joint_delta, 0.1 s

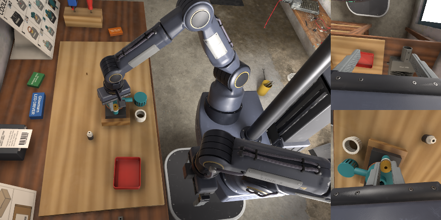R joints -21 41 -16 89 -12 55 82, 513 -151 127, 0 0 -100, 92 38 0, 22. L joints -27 -9 -8 115 -20 81 23, 296 217 299, 0 0 -100, 0 100 0, 110. Torso joints 514. Base. Camera 491 411 1013, -17 -51 -84, -99 12 12

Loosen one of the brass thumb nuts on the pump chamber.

R544493566500448508258478 B500500500
